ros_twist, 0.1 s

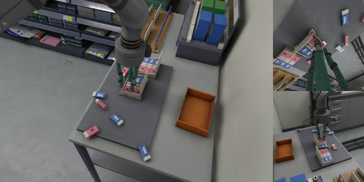R 585 -228 913, -1 4 -100, -100 0 1, 37. Camera 122 -396 1483, 60 17 -78, 31 -95 4

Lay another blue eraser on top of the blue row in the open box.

twist: {linear: {x: -0.226, y: -0.021, z: 0.001}, angular: {x: -0.25, y: 0.09, z: 0.12}}
gripper: {position: 0.044}
